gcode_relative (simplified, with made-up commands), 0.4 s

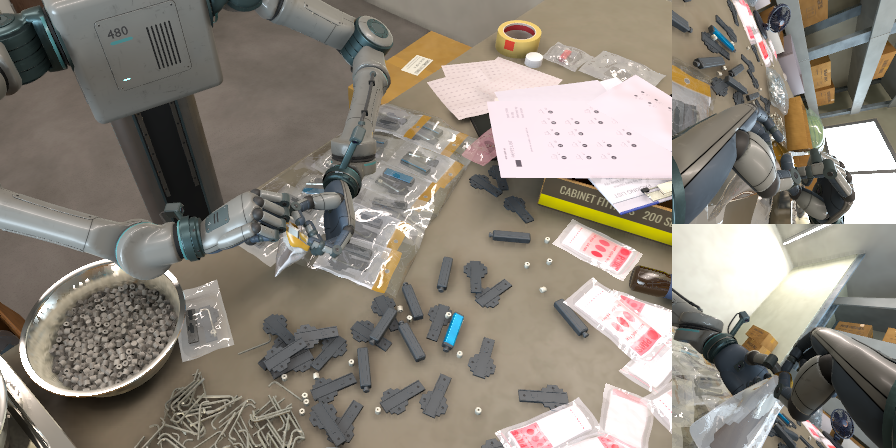R 561 71 903, 25 79 -57, 16 54 82, 0, tips 17 40 104, 20 50 102, 7 32 70, -8 29 64, -17 31 56. L 579 73 898, 17 -95 27, -93 -7 37, 7, tips 17 -29 104, 18 -67 105, 6 -36 86, -8 -32 78, -18 -32 70. Camera 1129 -127 1562, -60 29 -74, 48 88 -5

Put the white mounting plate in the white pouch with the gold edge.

T2 G91 G1 X0.3 Y1.4 Z5.0 A0.0 B0.0 C0.0 S8.8
T2 M100 (thumb) 0.0 1.1 0.0
T2 M100 (index) 0.1 -1.1 0.0
